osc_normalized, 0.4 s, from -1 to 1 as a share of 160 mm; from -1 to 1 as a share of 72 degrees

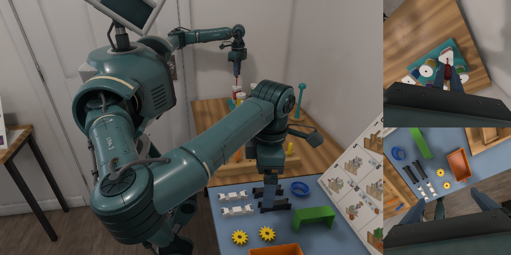R 413 -298 245, 0 0 -100, 0 -100 0, 110. L 391 547 194, -1 -2 -100, 55 84 -2, 13. Base. Camera 324 -721 660, -13 84 -53, 99 11 -7

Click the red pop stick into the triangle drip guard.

[0.000, 0.000, 0.000, 0.000, 0.000, 0.000, -1.00, -0.006, -0.008, -0.036, -0.006, -0.003, 0.000, 0.99, 0.000, 0.000, 0.000]
